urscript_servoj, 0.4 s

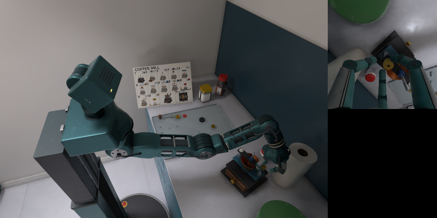R joints 7 72 50 -27 -92 -143, 692 -130 183, 0 0 -100, -60 80 1, 36, tips 0 -25 152, 27 16 154, -20 12 152. Torso joints 646. Base. Camera 180 -501 991, 11 72 -68, 98 -19 -4
servoj([0.1243, 1.2501, 0.8753, -0.4780, -1.5974, -2.4902])
rq_move(193)
set_thumb([0.000, -0.025, 0.152])
set_index([0.027, 0.016, 0.154])
set_middle([-0.020, 0.012, 0.152])
set_torso([0.646])
set_base([0.000, 0.000, 0.0000])

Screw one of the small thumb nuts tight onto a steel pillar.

servoj([0.0936, 1.2335, 0.9142, -0.4904, -1.6303, -2.4715])
rq_move(204)
set_index([0.017, 0.010, 0.150])
set_base([0.000, 0.000, 0.0026])
